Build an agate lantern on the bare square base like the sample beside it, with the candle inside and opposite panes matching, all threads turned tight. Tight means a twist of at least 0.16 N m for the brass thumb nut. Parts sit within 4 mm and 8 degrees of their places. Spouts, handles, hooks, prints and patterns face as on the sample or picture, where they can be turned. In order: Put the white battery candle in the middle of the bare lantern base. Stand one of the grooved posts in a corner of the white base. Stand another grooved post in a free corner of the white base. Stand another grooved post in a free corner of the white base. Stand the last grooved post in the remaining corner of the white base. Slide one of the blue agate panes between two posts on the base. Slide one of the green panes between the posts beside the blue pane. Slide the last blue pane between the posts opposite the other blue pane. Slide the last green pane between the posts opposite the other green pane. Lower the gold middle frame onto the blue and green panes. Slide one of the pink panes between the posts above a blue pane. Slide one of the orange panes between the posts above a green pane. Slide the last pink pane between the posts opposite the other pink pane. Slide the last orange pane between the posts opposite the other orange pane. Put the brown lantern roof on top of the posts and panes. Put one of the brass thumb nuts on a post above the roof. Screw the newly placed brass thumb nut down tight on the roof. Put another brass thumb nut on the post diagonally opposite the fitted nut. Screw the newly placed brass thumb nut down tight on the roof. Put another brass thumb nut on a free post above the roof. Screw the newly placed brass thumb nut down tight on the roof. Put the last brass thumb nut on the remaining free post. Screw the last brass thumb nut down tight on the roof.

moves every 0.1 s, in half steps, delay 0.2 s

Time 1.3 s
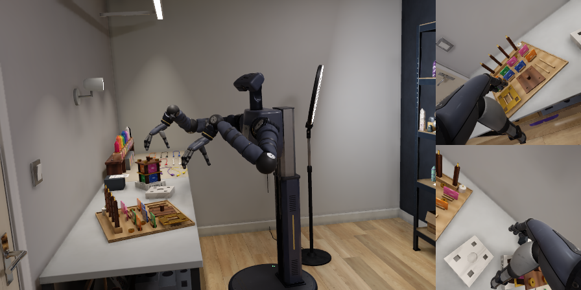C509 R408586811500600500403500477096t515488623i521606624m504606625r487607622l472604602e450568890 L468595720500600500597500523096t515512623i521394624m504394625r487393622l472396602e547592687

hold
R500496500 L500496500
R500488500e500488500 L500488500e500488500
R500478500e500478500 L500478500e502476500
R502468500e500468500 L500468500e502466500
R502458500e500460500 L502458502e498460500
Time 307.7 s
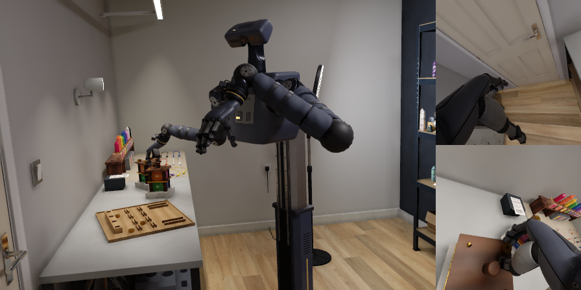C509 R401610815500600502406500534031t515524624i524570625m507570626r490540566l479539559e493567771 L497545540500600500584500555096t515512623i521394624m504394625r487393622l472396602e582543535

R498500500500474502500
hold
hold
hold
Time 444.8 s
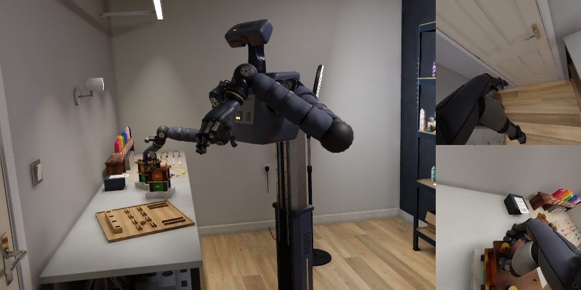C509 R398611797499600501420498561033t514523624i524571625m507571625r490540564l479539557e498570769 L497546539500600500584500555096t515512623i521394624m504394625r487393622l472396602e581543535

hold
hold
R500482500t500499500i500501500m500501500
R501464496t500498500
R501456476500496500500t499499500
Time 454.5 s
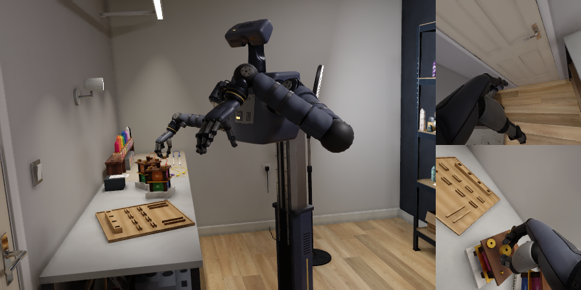C509 R419597807498600498413498450018t513531624i523563625m506564625r490543556l478542551e503553781 L497546539500600500584500555096t515512623i521394624m504394625r487393622l472396602e582543535

R499522510
Rt502510498i500496499
R502502498
hold
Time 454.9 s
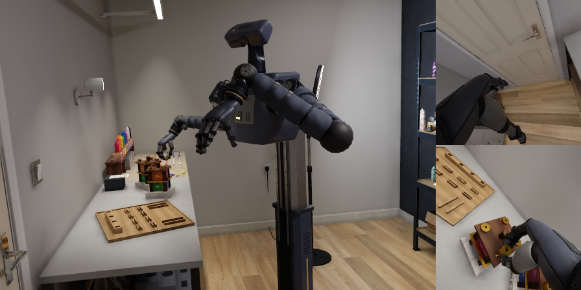C509 R419602814498600499412498453018t513531624i523563625m506564625r490543556l478542551e501553781 L497546540500600500584500555096t515512623i521394624m504394625r487393622l472396602e581543535

R500500500
R500504502
R501510504496500498500
R501516504494500497500
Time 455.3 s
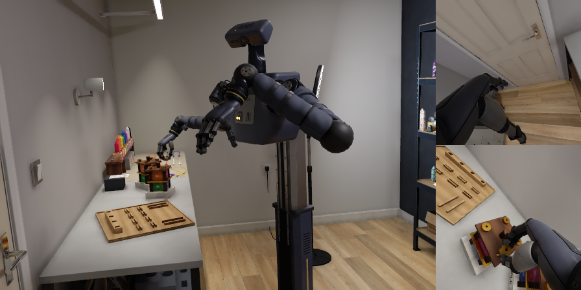C509 R419602814498600499412498452018t514531624i524563625m506564625r490543556l478542551e501554781 L497546539500600500584500555096t515512623i521394624m504394625r487393622l472396602e581543535

R500518502496500499500
R500518502498500500500
R500514500
R500510500
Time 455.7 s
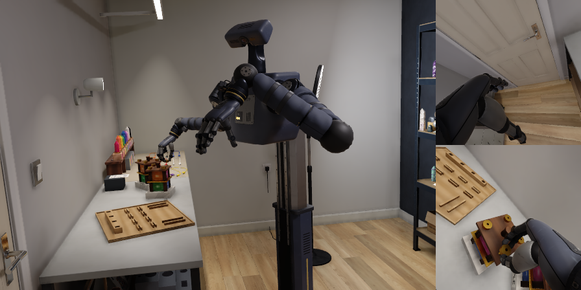C509 R419606814499600496412497453018t514531624i524563625m506564625r490543556l478542551e498554780 L497546540500600500584500555096t515512623i521394624m504394625r487393622l472396602e581543535

R502508500
R502506500
R500506500
R500506500
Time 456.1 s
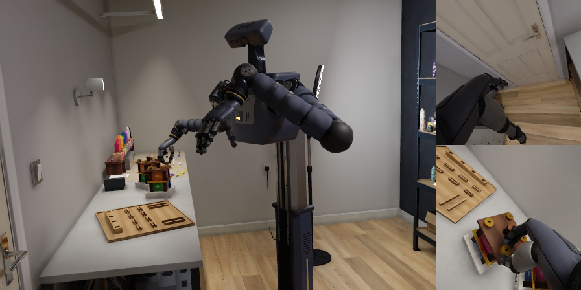C509 R419608814499600496412497453018t514531624i524563625m506564625r490543556l478542551e498555780 L497546539500600500584500555096t515512623i521394624m504394625r487393622l472396602e581543535

R500506500
R500506500
hold
hold
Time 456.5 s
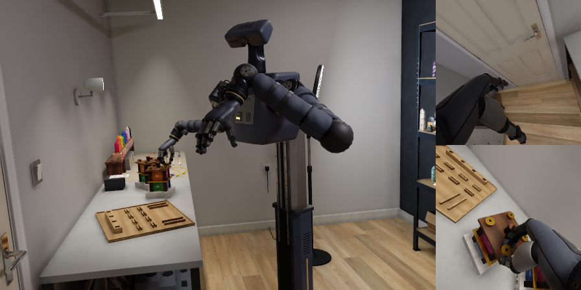C509 R419610814499600496412497453018t514531624i524563625m506564625r490543556l478542551e497555779 L497546539500600500584500555096t515512623i521394624m504394625r487393622l472396602e581543535

hold
R502502500500528500500
R502504500500558500500
R504502499500578500500e568544472
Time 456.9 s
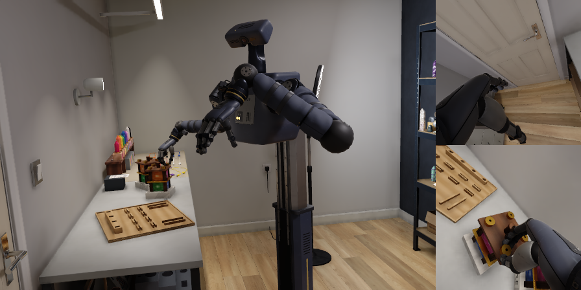C509 R419610814499600496408497460018t514531624i524563625m506564625r490543556l478542551e500556779 L497546539500600500584500555096t515512623i521394624m504394625r487393622l472396602e581543535

R504502499500588498500e554564454
R502504498500594498500
R500504498502596500500t503509497i499495498e527546461
R500504498502596500500
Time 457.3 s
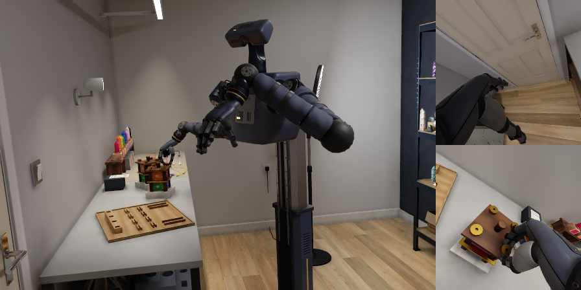C509 R419610814498600497402498522018t513531624i524563625m506564625r490543556l478542551e512567772 L497546539500600500584500555096t515512623i521394624m504394625r487393622l472396602e582543535

R500504498500600498500
R500502498500606498500
R500502498500612498500
R498502498500614498500
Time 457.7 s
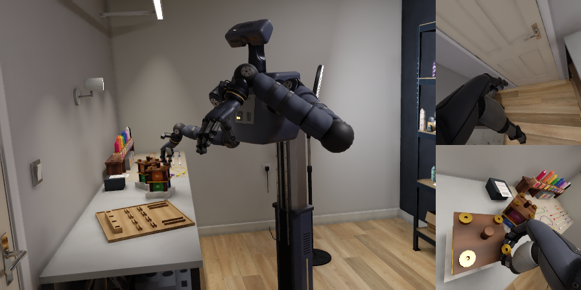C509 R419610814497600500443498582018t515531624i524563625m506564625r490543556l478542551e508577763 L497545539500600500584500555096t515512623i521394624m504394625r487393622l472396602e582543535

R498502500501614496500
R500502500501614496500
R498502500498614498500
R498500500498608498500
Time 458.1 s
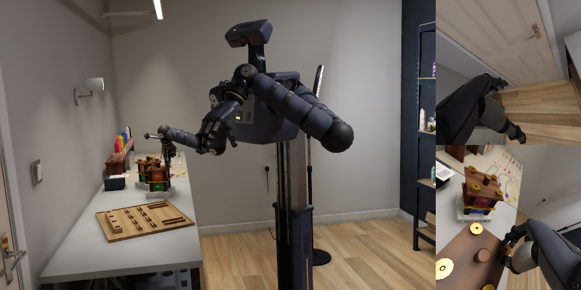C509 R419610814499600502525499597018t515531624i524563625m506563625r490543556l478542551e485581756 L497546539500600500584500555096t515512623i521394624m504394625r487393622l472396602e582543535

R500500500498592498500e406454496
R500500500500570498500t500510498m500496499
R502500500500538498500
hold
